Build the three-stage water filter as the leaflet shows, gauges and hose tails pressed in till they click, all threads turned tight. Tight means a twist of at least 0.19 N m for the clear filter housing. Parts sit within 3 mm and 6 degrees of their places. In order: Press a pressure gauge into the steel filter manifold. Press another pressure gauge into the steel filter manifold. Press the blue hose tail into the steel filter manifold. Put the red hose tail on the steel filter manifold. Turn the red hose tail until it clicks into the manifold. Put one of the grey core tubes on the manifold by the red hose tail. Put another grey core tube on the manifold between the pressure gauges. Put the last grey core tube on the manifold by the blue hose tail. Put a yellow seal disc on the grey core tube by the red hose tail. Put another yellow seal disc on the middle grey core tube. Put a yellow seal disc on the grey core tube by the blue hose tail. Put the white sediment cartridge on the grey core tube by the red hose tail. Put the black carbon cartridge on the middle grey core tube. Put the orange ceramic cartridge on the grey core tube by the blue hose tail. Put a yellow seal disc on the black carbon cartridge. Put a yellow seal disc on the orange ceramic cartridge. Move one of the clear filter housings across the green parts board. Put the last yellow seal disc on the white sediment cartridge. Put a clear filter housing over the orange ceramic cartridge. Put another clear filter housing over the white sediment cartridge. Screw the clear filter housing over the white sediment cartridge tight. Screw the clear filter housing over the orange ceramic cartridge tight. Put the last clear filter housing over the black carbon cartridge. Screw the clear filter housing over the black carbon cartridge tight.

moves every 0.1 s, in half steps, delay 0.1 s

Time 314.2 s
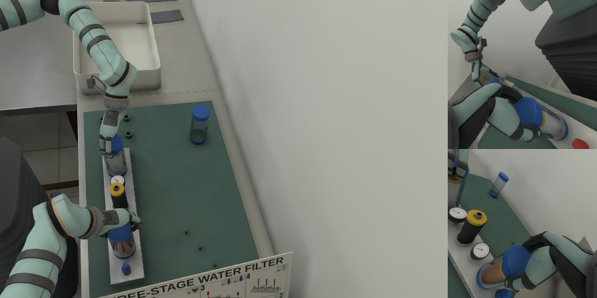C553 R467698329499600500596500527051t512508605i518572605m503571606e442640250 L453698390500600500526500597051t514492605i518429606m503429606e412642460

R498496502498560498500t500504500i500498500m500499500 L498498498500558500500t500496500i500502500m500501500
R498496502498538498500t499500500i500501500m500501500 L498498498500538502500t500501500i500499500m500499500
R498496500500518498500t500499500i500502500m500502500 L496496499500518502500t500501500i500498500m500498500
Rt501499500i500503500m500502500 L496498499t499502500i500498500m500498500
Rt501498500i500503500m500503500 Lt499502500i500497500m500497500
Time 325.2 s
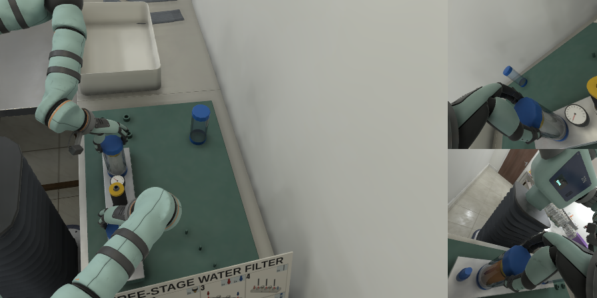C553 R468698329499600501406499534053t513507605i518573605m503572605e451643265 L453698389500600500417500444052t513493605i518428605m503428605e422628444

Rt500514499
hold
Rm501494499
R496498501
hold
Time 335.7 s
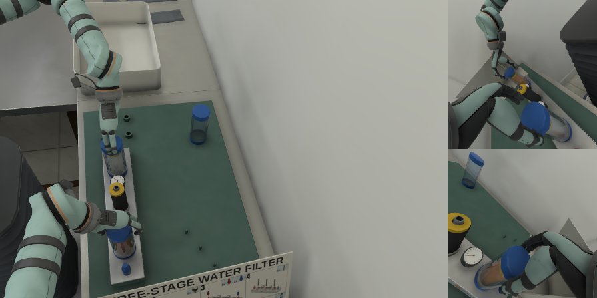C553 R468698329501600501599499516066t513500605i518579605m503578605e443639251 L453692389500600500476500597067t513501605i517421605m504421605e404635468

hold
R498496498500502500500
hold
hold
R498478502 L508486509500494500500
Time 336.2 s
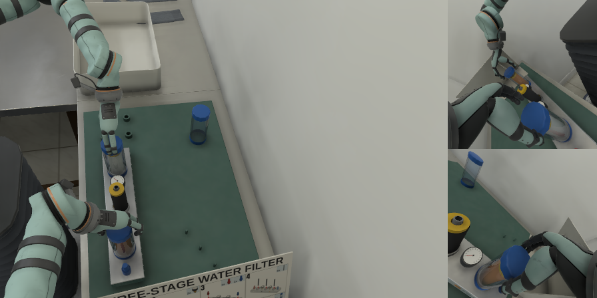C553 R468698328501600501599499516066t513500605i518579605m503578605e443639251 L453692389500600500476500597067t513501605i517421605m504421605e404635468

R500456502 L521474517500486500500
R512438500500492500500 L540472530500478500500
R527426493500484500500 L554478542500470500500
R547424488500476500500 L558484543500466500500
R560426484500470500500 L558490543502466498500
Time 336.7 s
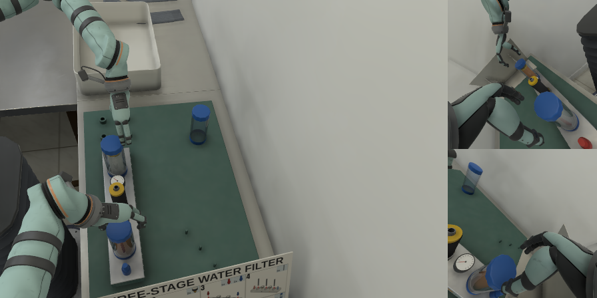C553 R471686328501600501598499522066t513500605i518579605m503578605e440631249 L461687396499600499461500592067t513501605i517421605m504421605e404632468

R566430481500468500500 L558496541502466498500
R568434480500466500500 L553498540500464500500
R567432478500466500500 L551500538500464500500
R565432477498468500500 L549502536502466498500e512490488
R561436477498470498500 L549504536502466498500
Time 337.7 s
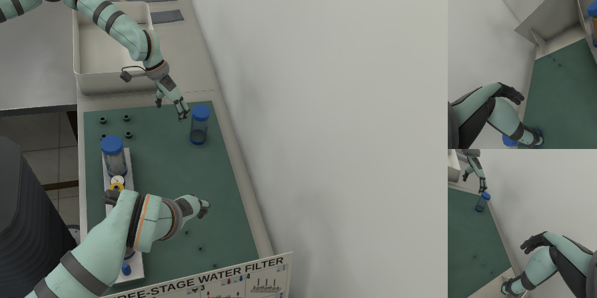C553 R504655317499600500575500566066t513500605i518579605m503578605e438624248 L492689417499600500413499549067t513501605i517421605m504421605e409630463

L553514540502466498500
L554516542502466498500
L556520543502468498500
L554524542502470500500
L537528528502478500500
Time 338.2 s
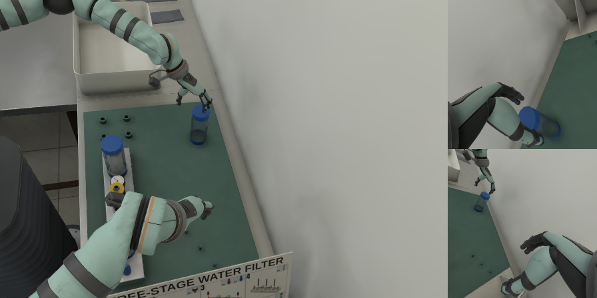C553 R505654317500600500575500567066t513500605i518579605m503578605e439624248 L508694429500600500402500518067t513501605i517421605m504421605e416634455

L518528513502488498500
L503516506
L496504503
Le505498493
hold
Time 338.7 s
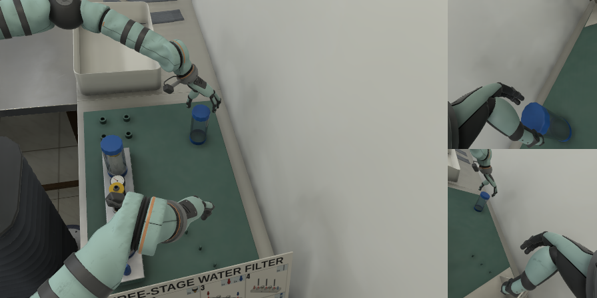C553 R505654317500600500575500567066t513500605i518579605m503578605e439624248 L513700433500600501400500507067t513501605i517421605m504421605e420639450

hold
L498512500498498500500
L496526501t500498500i500502500m500503500
L496530499t500496500i500504500m500505500
L496526499i500504500
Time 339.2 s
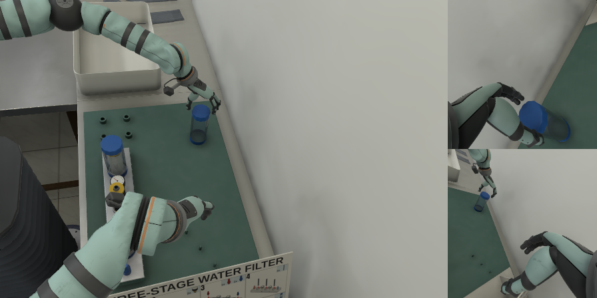C553 R505654317500600500575500567066t513500605i518579605m503578605e439624248 L513703433500600500400500506067t513500605i517421605m504421605e420640449

L496514501t500496500i500504500m500505500
Lt500496500i500504500m500505500
Lt500496500i500505500m500505500
Lt500496500i500505500m500505500
Lt500501500i500505500m500499500
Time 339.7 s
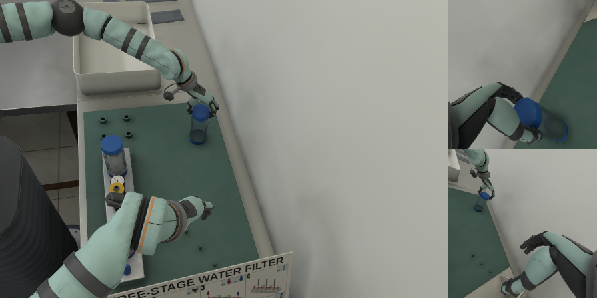C553 R505654317500600500575500567066t513500605i518579605m503578605e439624248 L513707433500600500400500506055t513495605i517428605m504428606e420643448

Lt500493500m500502499
L496492501t501483499i500508500m500505499
L493476497t501475497i500512499m500508498
L490458491i500513499
L477442473t501477497i500515498m500509499
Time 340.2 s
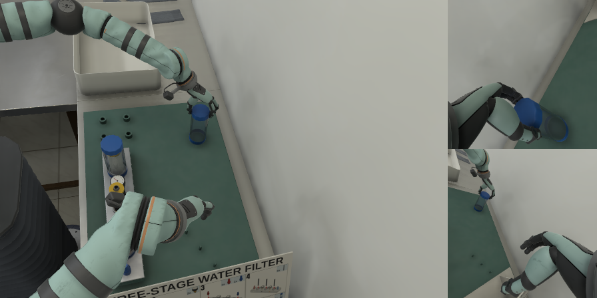C553 R505654317500600500575500567066t513500605i518579605m503578605e439624248 L513705433500600500400500506052t513493605i518429606m504429605e420641449

L463432451m500510499
L453434437e491432508
L447440430
L447444426
L444446424
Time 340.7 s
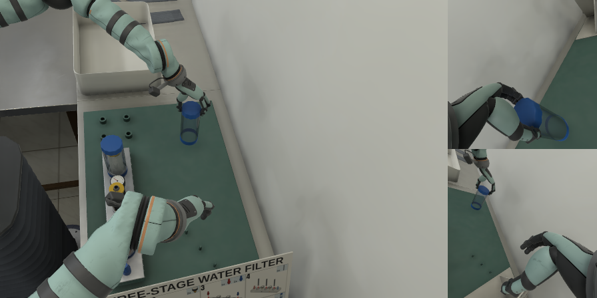C553 R505654317500600500575500567066t513500605i518579605m503578605e438624248 L504690419501600500400501506051t513493605i518430605m504430606e417625452

L444448422
L444450424
L443452425
L442452423
L442452423
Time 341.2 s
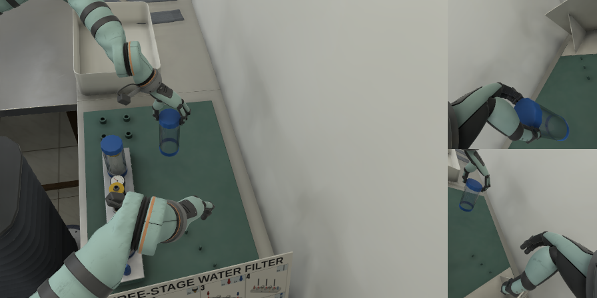C553 R505654317500600500575500567066t513500605i518579605m503578605e439624248 L490677398500600500400500506051t513493605i518430605m504430606e414611449

L442452423e497448458
L440454421e498450452
L440458423
L438460423500500500500
L439466425
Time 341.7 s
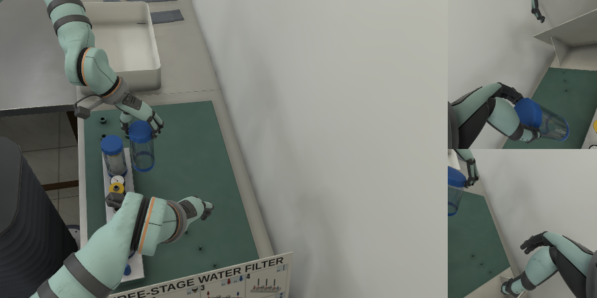C553 R505654317500600500575500567066t513500605i518579605m503578605e439624248 L474665376500600500400500506051t513493605i518430605m504430606e413598438

L442478431
L447492440
L465510463
L484522487
L494516499
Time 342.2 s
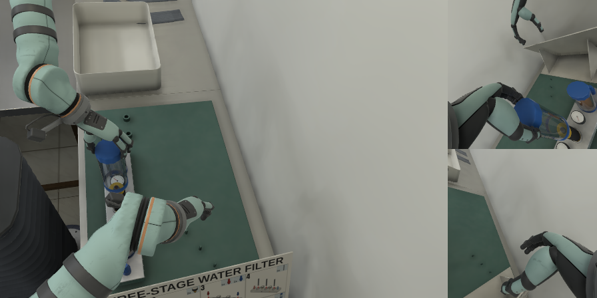C553 R505654317500600500575500567066t513500605i518579605m503578605e439624248 L461662359500600500400500506051t513493605i518430605m504430606e413590426

hold
hold
L496496503
L496500501
L497516505
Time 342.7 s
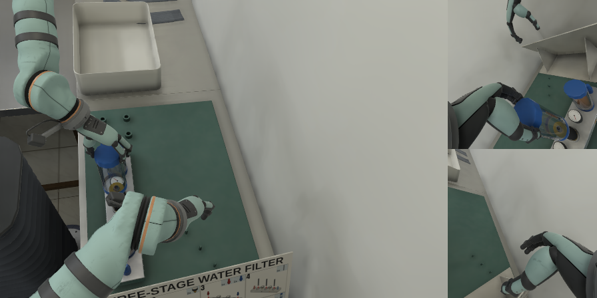C553 R505654317500600500575500567066t513500605i518579605m503578605e439624248 L460665358500600500400500506051t513493605i518430605m504430606e413591425

L499536508
L499558508
L497576505
L496582503
L496578501
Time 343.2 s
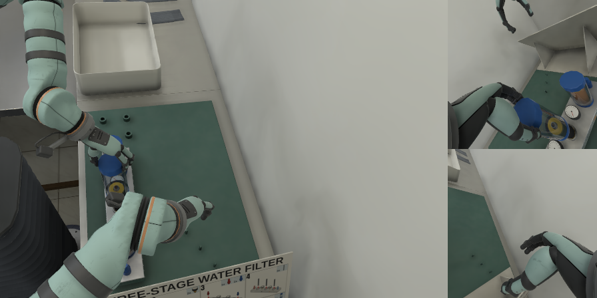C553 R505654317500600500575500567066t513500605i518579605m503578605e439624248 L461678359500600500400500506051t513493605i518430605m504430606e418598424

L496560501
L496542503
L496520503
hold
hold
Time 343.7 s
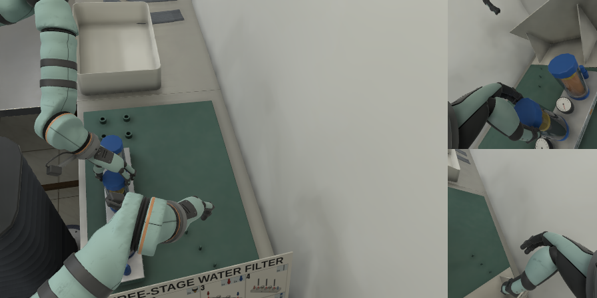C553 R505654317500600500575500566066t513500605i518579605m503578605e439624248 L461693359500600500400500506051t513493605i518430605m504430606e424608422

hold
hold
L496500501
L496506503t502477497i498515498
L496510503
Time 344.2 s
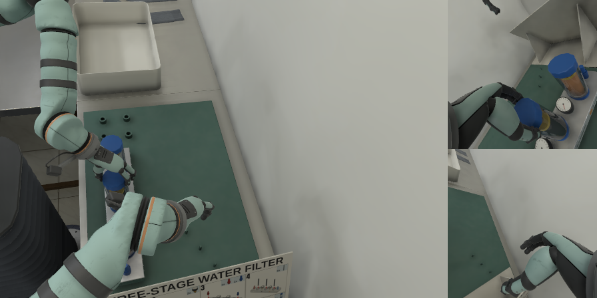C553 R505654317500600500575500567066t513500605i518579605m503578605e439624248 L460693359500600500400500506051t513493605i518430605m504430606e424608422

L498512502
L498506502
hold
L497496505t498477496i501515498m500508498
hold
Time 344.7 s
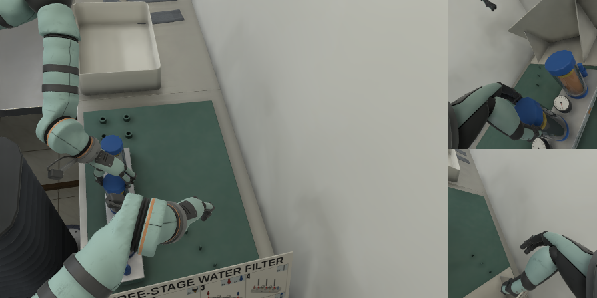C553 R505654316500600500575500566066t513500605i518579605m503578605e439624248 L460696359500600500400500506051t516493605i517430605m503430606e425610422

hold
Le508536523
L496496503e514574544
Le512598549
Le507606543
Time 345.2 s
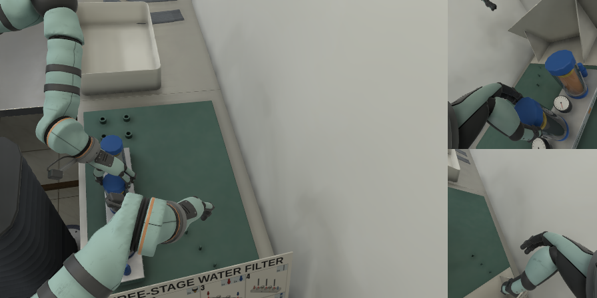C553 R505655317500600500575500567066t513500605i518579605m503578605e439624248 L460696359500600500400500506051t516493604i518430605m503430605e427623429

Le500608538
Le495610527
Le489616516
Le483616505
Le483588497
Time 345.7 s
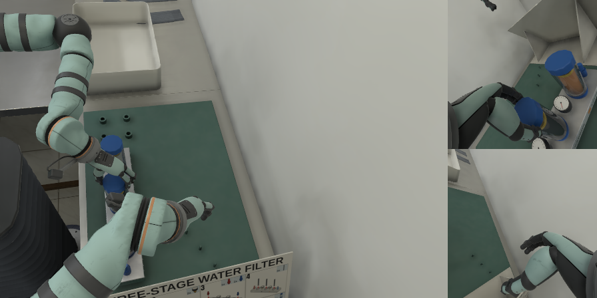C553 R505654317500600500575500567066t513500605i518579605m503578605e439624248 L460696359500600500400500506051t516493604i518430605m503430605e426647435

hold
hold
hold
L496496501t499479497i498514498
L495494497500502500500t499481498i498513499m501507499
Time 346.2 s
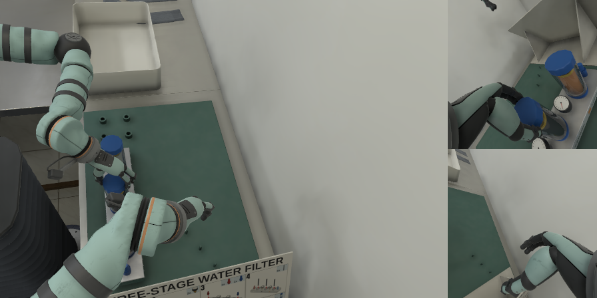C553 R505654317500600500575500567066t513500605i518579605m503578605e439624248 L460696359500600500400500506051t516493604i518430605m503430605e424658435

L495494497500512500500t499482498i499512499
L496494499500526500500t499483499i500511499
L494496501500550500500t500484499m501507499
L494496499498570500500t500484499i500510499m500506499
L496496501498586500500
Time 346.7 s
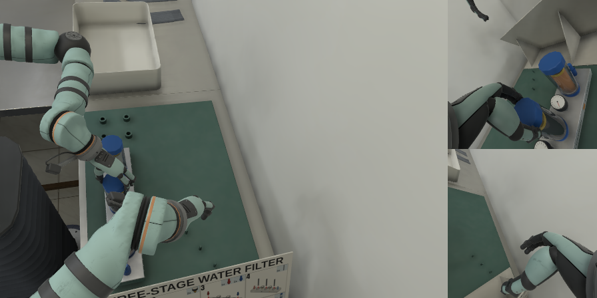C553 R505654317500600500575500567066t513500605i518579605m503578605e439624248 L460696359500600500406499534051t514493605i517430605m504430605e421661440

L496496501500594500500t502485499e481514532
L496498501500598500500
L496498501498600500500
L498496500498600500500i499509499e509506480
L498496500500598500500
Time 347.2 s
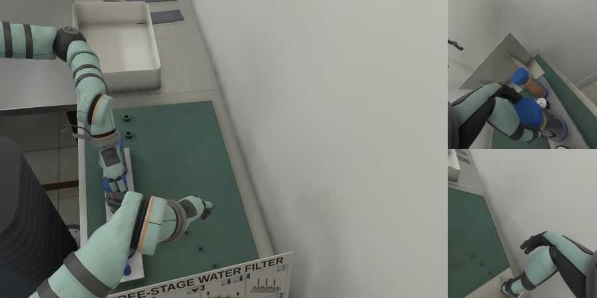C553 R505654317500600500575500566066t513500605i518579605m503578605e439624248 L460696359499600500468500595051t515494605i517430605m503430605e419663443

L496496501500600500500
L496496499500600498500
L496496499500600498500
L496496499500598500500
L498496498500592500500t497484499i500508500m501504500
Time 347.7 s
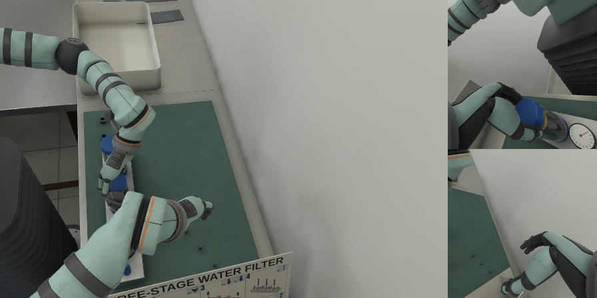C553 R505654317500600500575500566066t513500605i518579605m503578605e439624248 L460697359500600500549500587051t517494605i516430605m503431605e425660430

L498496498502582498500t497488500i500506500m501503500
L496496501502560498500t498496500i500502500m500501500
L496496501502536500500t499501500i499500500m499500500
L498498500502506500500t499501500i499499500m499499500
L498498500502480498500t499502500i500498500m500498500
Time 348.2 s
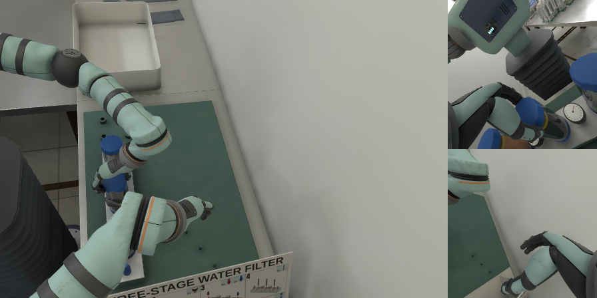C553 R505654317500600500575500567066t513500605i518579605m503578605e439624248 L460696358499600499591501541054t518496605i517429605m503431606e429654413

L496498503502450498500t499502500i500497500m500496500
L495498505502426500500t498505500i500493500m500492500
L497496505502410500500t497504500i501494500
L497498505500402500500t496503500
L496498503500398500500t497499500
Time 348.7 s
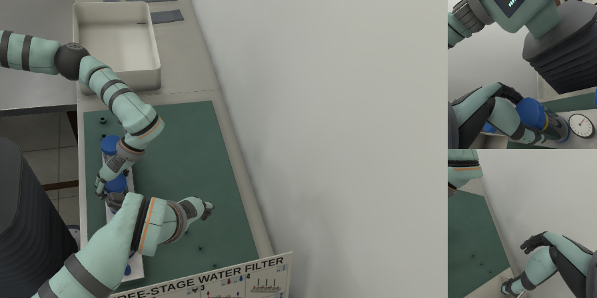C553 R505654317500600500575500567066t513500605i518579605m503578605e439624248 L460696358500600501559499581065t516501605i516423605m503424606e426659427

L496498503500398500500e471518566
L498498502500398498500t499498500
L498498500500398498500
L496498501500398500500e492492524
L496496501500398500500
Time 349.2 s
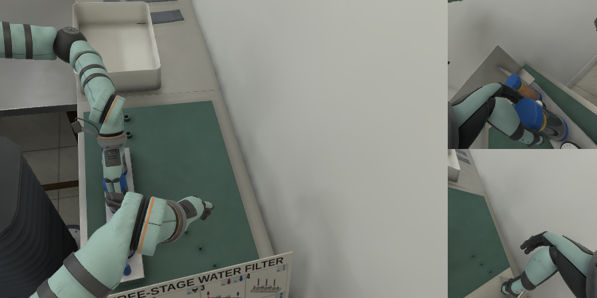C553 R505654317500600500575500567066t513500605i518579605m503578605e439624248 L460697359500600501466499594065t513500605i517422605m503422606e419660444

L498498502500396498500
L500496502500396498500t500498500i500502500m500502500
L498496500500396498500t500496500i500505500m500505500
L498496500500398498500
L498496500502406498500t499496500i500505500m500505500
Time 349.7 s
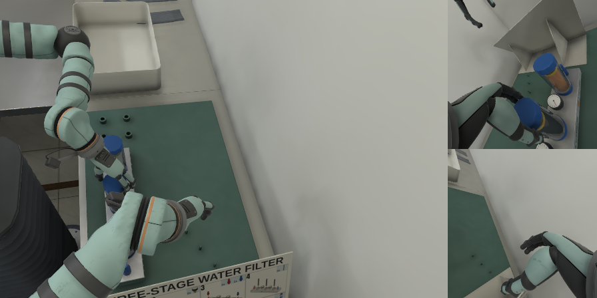C553 R505654317500600500575500567066t513500605i518579605m503578605e439624248 L460697358499600499401499514060t513498605i517425605m503425606e425655434

L498496500502416500500t499496500i500505500m500500499
L498496502502438500500i501500500
L497496505502464500500t500496500i500499500e508480466
L495496505500494500500
L496496503500520500500t500497500
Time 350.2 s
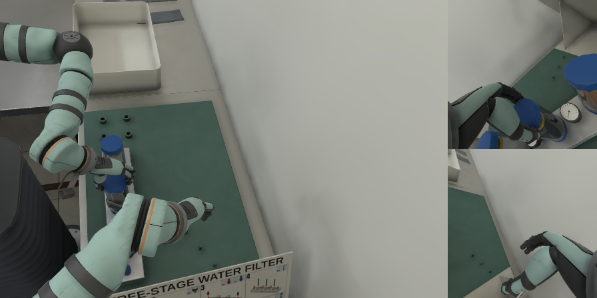C553 R505655316500600500575500567066t513500605i518579605m503578605e439624248 L460697358500600500409500459055t512494605i518427605m503426605e429648423

L496498503500548500500t500501500i500501500
L496498503500572500500t500495500i500505500m500502500
L498498502500588500500t500490499i500508500m501504500
L498498500500596500500t500486499i500509500m501505500
L498498500500598500500
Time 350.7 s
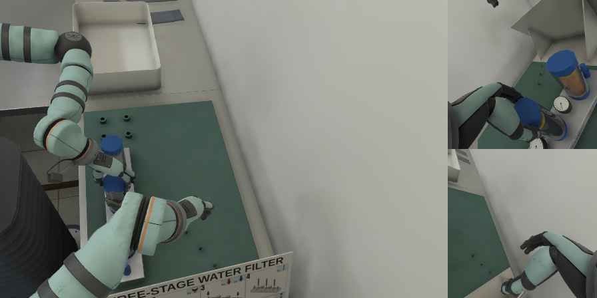C553 R505654317500600500575500567066t513500605i518579605m503578605e439624248 L460697358500600500400500509053t513492605i518427605m503427605e424657435

L498498502498600500500t500485499i500509500m500505500
L498498500498600502500
L500498500498600502500e491510510
L500498500498600500500t500485498
L500498500498600500500
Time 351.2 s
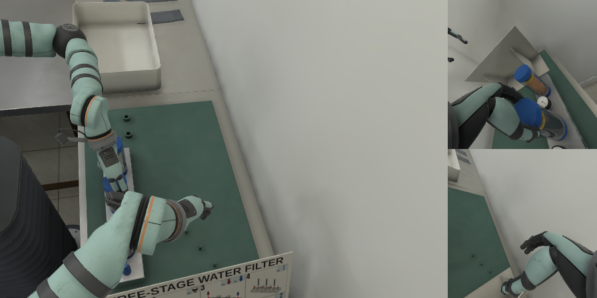C553 R505654317500600500575500566066t513500605i518579605m503578605e439624248 L460697359500600501449499586051t514492605i518429606m503428605e419661445

L500498498498600502500
L500498498498602502500
L497498496500602502500
L497498496500600500500
L497498496500592500500
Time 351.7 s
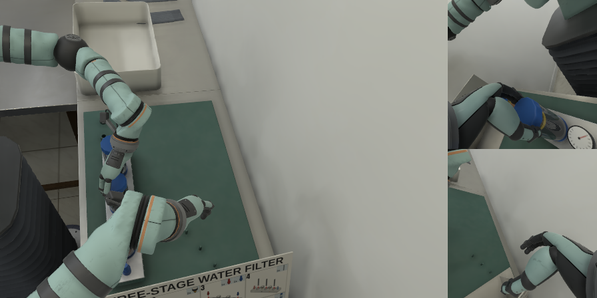C553 R505654317500600500575500567066t513500605i518579605m503578605e439624248 L460697359500600500541500591051t515493605i518429606m503429605e424659432

L497496494500582502500t497489500i499505500m500502500
L497496494500560502500t499496500i500502500m500501500
L497496494502538500500t499500500i500499500m500499500
L495496497502520500500t499501500m500498500
Lt498502500i500498500m500497500
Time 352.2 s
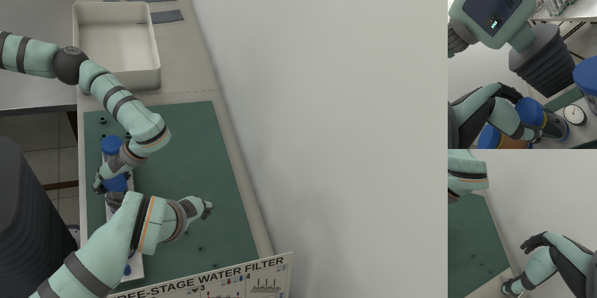C553 R505654317500600500575500567066t513500605i518579605m503578605e439624248 L460697359500600500588500548053t517494605i519428606m504429605e428654415

Lt498502500i500497500m500497500
Lt497504500i500494500m500495500
Lt496504500i499496500
Lt496503500i499497500
Lt498501500
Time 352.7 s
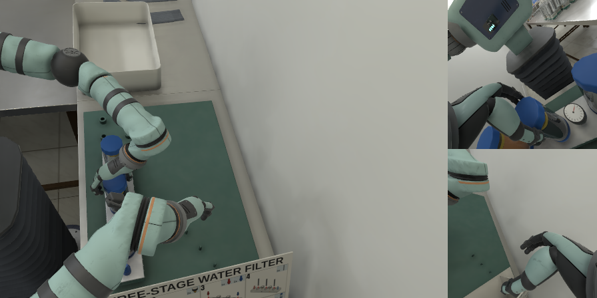C553 R505654317500600500575500566066t513500605i518579605m503578605e439624248 L460697358499600500589500545063t515499605i518423606m503424605e429653414

hold
Lt500499500
hold
hold
L496496503500488498500
